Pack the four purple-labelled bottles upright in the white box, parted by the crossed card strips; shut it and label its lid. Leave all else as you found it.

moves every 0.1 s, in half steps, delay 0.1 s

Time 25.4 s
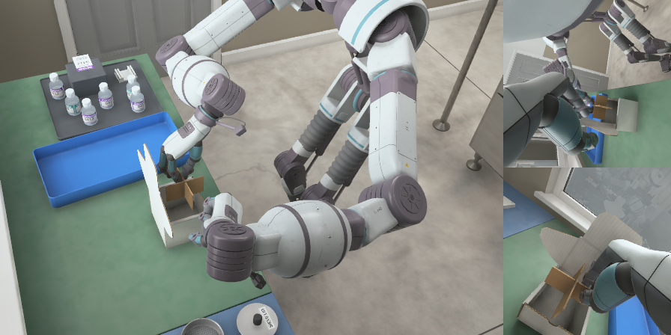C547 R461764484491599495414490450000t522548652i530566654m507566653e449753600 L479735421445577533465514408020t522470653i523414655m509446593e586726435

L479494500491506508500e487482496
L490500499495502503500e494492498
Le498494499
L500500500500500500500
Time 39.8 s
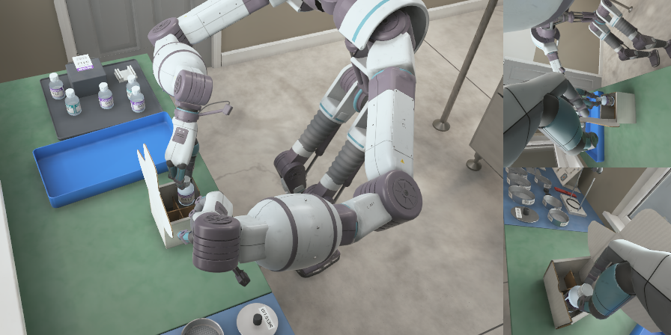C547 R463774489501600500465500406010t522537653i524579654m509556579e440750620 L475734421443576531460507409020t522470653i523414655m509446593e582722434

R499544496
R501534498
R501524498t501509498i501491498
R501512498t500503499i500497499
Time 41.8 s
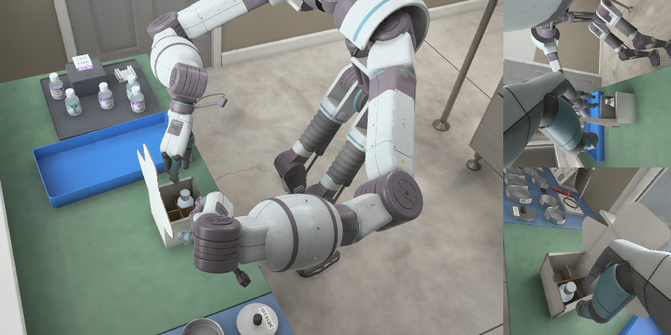C547 R458771497502600498464499407024t522528653i522588655m509555585e438748629 L475734421443576531460507409020t522470653i523414655m509446593e582722434

R452490600499504491500i500501500m500499505e494486615
R453490598499504491500m500500502e498480615
R453492598497504491500m500500501e506480617
R450496600497504491500
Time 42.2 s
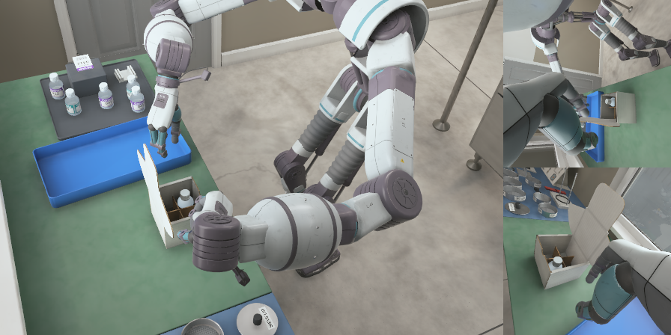C547 R448768519508600495461499408025t522526653i522590655m509554592e437746655 L475734421443576531460507409020t522470653i523414655m509446593e582722434

R450498600499504491500
R450502600499504491500m500500501
R450502600496504492500
R450504600496504492500e531458610
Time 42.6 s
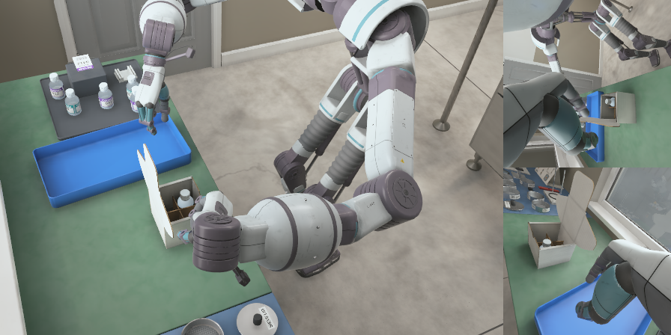C547 R438768541514599492458499409025t522526653i522590655m509554592e441741680 L475734421443576531460507409020t522470653i523414655m509446593e582722434

R451504598497504491500
R449504597497504491500
R450504600499504491500
R450504600499504491500
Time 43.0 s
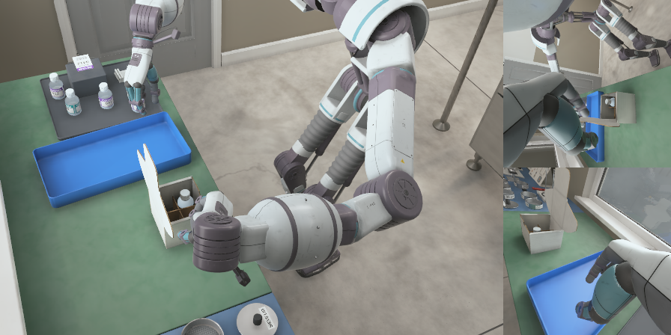C547 R428768563520597488455498411025t522526653i522590655m509554593e449732703 L475734421443576531460507409020t522470653i523414655m509446593e582722434

R450504600497504491500
R450506600496504492500
R451510598498504493500e539444562
R458514588499504491500e533450550
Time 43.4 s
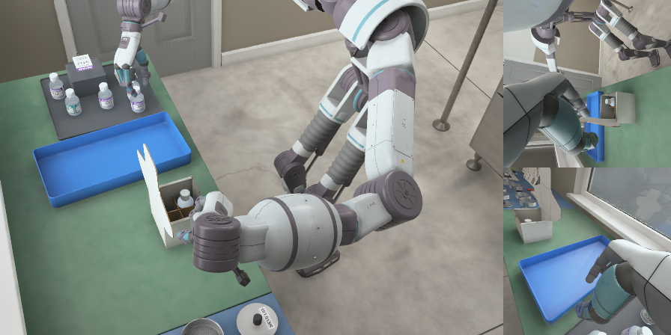C547 R417769585525596485452499412025t522526653i522590655m509554593e458721721 L475734421443576531460507409020t522470653i523414655m509446593e582722434

R464514575498504493500
R475514553499502496500
R484506533499502497500
R494504513
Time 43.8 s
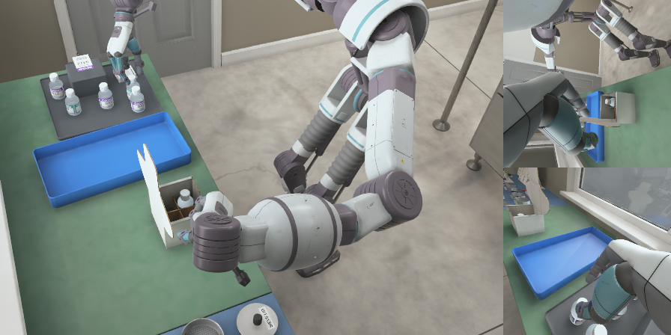C547 R410771601529594483450500413025t522526653i522590655m509554593e464713729 L475734421443576531460507409020t522470653i523414655m509446593e582722434

hold
hold
R501518496
R502536494
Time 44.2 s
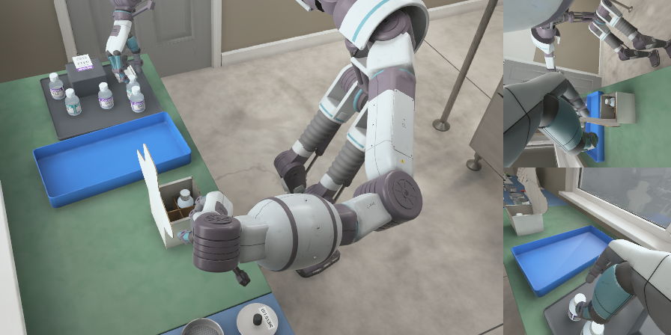C547 R409772603529594482450500414025t522526653i522590655m509554593e465712730 L475734421443576531460507409020t522470653i523414655m509446593e582722434

R504542495
R504538495
R504532495
R505528497t500501500i500499500
